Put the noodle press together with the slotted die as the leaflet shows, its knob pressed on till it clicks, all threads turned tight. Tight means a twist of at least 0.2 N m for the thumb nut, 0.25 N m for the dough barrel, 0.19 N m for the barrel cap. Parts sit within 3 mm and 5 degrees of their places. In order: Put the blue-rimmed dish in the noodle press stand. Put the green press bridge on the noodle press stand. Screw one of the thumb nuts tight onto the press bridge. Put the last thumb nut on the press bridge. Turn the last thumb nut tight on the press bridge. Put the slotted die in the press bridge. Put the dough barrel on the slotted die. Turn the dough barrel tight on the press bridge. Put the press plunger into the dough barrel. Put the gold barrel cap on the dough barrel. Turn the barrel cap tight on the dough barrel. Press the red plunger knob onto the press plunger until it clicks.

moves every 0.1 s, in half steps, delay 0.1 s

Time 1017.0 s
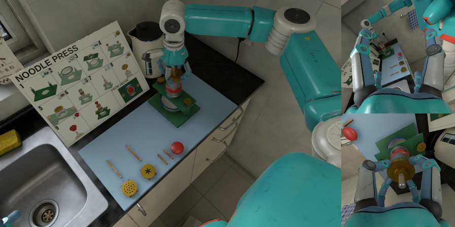C557 R504644385500600500544500590051t500471623i537500623m500536623r472500622e573591369 L438608254580513558559466427126t500573623i573500623m500427623r427500623e424642171

R497498500500606500500t500504499i492501499m501492499r506501499
R497498500502576499500t500499500i501500500m500501500r499500500
R500498500502500499500t500498500i502500500m500502500r498500500
R503498500500430500500t500497500i503500500m500503500r497500500
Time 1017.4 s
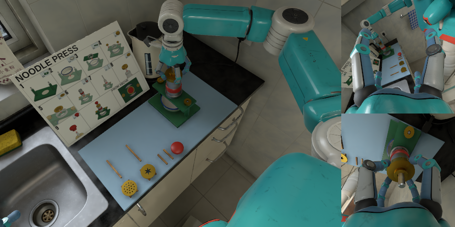C557 R502644385500600500597500526054t500470623i539500623m500537623r471500623e571591369 L438608254580513558559466427126t500573623i573500623m500427623r427500623e424642171

R503498500498400501500t500495500i504500500m500503500r496500500e503494500
R500498500500394500500t500486500i509500500m500510500r486500500
R500496500500394500500t500489500i506500500m500507500r485500500
R501496502499394498500i502500500m500504500r489500500
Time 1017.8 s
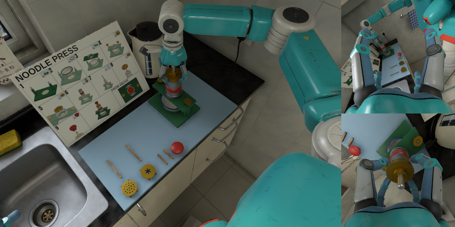C557 R503644385500600500562500579065t500463623i543500623m500541623r465500623e572591369 L438608254580513558559466427126t500573623i573500623m500427623r427500623e424642171

R503498500499394498500i498500500m500499500r496500500
R503498500499394498500i498500500
R503496500497394500500r501500500
R500496500497394500500e500494500
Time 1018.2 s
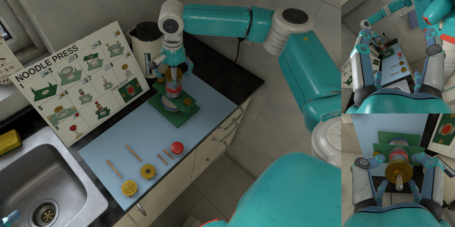C557 R503644386500600500487500599076t500456623i545500623m500545623r455500623e572592369 L438608254580513558559466427126t500573623i573500623m500427623r427500623e424642171

R500498500500392500500
R503496500500392500500
R503496500499394498500
R503496500499396498500
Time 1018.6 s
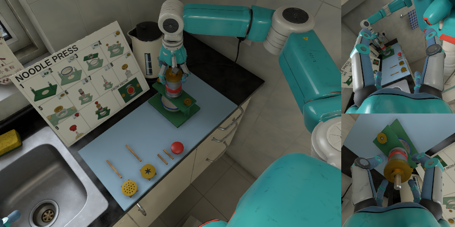C557 R503644386500600500419500559075t500456623i545500623m500544623r456500623e572591369 L438608254580513558559466427126t500573623i573500623m500427623r427500623e424642171

R503498500499394498500
R503498500499394498500t500505500i495500500m500495500r505500500
R500498500498394501500e500498500
R500496500498394501500t500501500i499500500m500499500r501500500
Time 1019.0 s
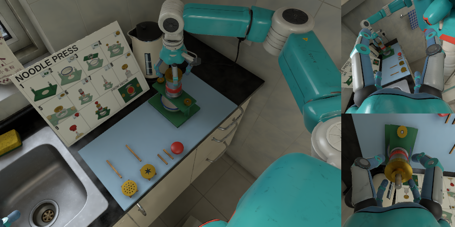C557 R503644386501600500401501484074t500457623i544500623m500544623r456500623e572592369 L438608254580513558559466427126t500573623i573500623m500427623r427500623e424642171

R502496499499394498500t500507499i490500498m500490498r510500498
R502498499499394498500t500502500i498500500m500497500r502500500
R502498499500394500500t500510498i486500497m500486497r514500497
R502498499500394500500t500503501i497500501m500497501r503500501
